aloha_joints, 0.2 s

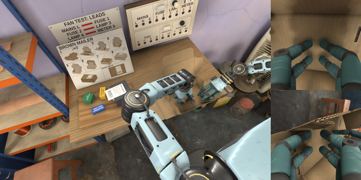R joints 77 69 -110 114 -55 34 105, 389 -135 810, 4 74 -67, 3 67 74, 14, tips 18 -15 131, 19 16 132, -19 14 131, -19 -14 131. L joints 88 13 -109 91 -92 62 166, 432 -34 800, 2 -13 -99, 5 99 -13, 12, tips 19 14 131, 19 -14 131, -19 -14 131, -19 14 131. Torso joints 652. Base. Camera 110 311 1559, 56 -13 -82, -40 -91 -12
[1.537, 0.225, -1.909, 1.583, -1.603, 1.088, 2.889, 0.10, 0.019, 0.014, 0.131, 0.019, -0.014, 0.131, -0.019, -0.014, 0.131, -0.019, 0.014, 0.131, 1.352, 1.209, -1.924, 1.986, -0.966, 0.593, 1.828, 0.13, 0.018, -0.015, 0.131, 0.019, 0.016, 0.132, -0.019, 0.014, 0.131, -0.019, -0.014, 0.131, 0.652, 0.000, 0.000, 0.000]

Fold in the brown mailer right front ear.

[1.522, 0.229, -1.923, 1.583, -1.625, 1.062, 2.892, 0.25, 0.018, 0.030, 0.135, 0.019, -0.014, 0.131, -0.019, -0.014, 0.131, -0.019, 0.014, 0.132, 1.345, 1.219, -1.910, 1.962, -0.935, 0.620, 1.791, 0.11, 0.018, -0.014, 0.132, 0.019, 0.015, 0.131, -0.019, 0.015, 0.131, -0.019, -0.014, 0.131, 0.651, 0.000, 0.000, 0.000]
